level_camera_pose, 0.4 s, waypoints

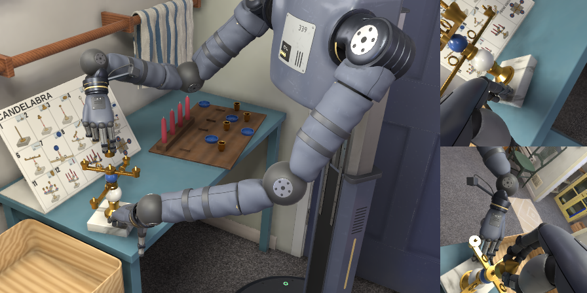R -278 631 1102, 0 100 0, 24 0 -97, 11, tips 15 31 124, 25 57 125, 6 58 126, -10 42 56, -22 41 51. L -213 849 1000, -17 98 9, 51 17 -84, 96, tips 15 12 123, 21 -106 124, 4 -106 126, -13 -107 122, -28 -104 102. Base. Camera 882, 1 49 87, 100 -3 0
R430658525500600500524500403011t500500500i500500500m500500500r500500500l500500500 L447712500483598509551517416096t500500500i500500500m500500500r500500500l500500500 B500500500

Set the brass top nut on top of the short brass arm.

R430658525499600499524499403000t501514496i498493497m500492496 L447713500484598508552516416096m499497500
